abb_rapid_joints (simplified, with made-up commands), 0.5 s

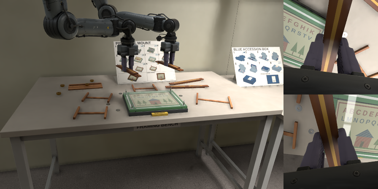R joints 2 -1 -57 90 44 -92 73, 303 40 190, 0 1 -100, 87 50 0, 27. L joints 20 -1 -5 67 -28 -87 -27, 532 172 190, 0 0 -100, 87 50 0, 27. Torso joints 731. Base. Camera 347 -1058 485, 3 93 -37, 100 -2 3
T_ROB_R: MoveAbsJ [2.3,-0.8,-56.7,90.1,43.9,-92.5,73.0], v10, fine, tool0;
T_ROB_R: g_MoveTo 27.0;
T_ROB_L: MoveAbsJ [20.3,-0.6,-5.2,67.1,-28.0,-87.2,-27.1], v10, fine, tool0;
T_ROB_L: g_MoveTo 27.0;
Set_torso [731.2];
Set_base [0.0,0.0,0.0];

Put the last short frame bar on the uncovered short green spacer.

T_ROB_R: MoveAbsJ [2.3,-0.7,-56.8,90.1,43.9,-92.5,73.1], v40, fine, tool0;
T_ROB_R: g_MoveTo 1.4;
T_ROB_L: MoveAbsJ [20.3,-0.7,-5.2,67.1,-28.1,-87.2,-27.1], v150, fine, tool0;
T_ROB_L: g_MoveTo 0.0;
Set_base [2.2,26.0,-8.2];
